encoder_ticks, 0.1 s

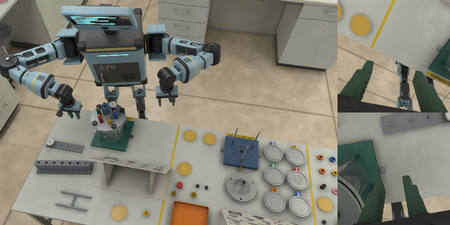R joints 127 55 -118 129 94 -74 82, 357 -240 224, 0 1 -100, -19 -98 -1, 28. L joints 125 61 -96 120 -75 95 -120, 388 279 339, 0 -1 -100, 1 -100 1, 60. Torso joints 486. Base. Camera 1319 226 1539, -59 4 -81, 7 100 0
3490,2678,701,3520,3113,1203,2977,28,3472,2741,959,3414,1190,3131,680,60,486,0,0,2048

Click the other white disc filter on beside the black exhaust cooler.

3466,2744,651,3490,3059,1230,2886,28,3474,2741,960,3415,1191,3132,681,60,486,0,0,2048
